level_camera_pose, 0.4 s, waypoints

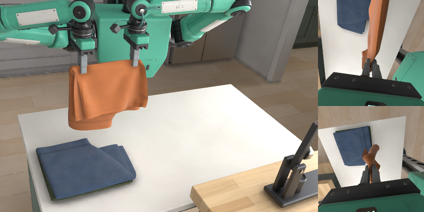R -198 552 1080, 1 100 0, -49 1 87, 8. L -27 551 1175, 0 100 0, -48 0 88, 7. Base. Camera 885, 6 53 85, 99 -12 0
R451638520501600500451501587008 L493638544500600500452500588007 B500500500

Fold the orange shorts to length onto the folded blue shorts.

R451638520500600499451501587006 L494638544500600500452500588006 B504413477
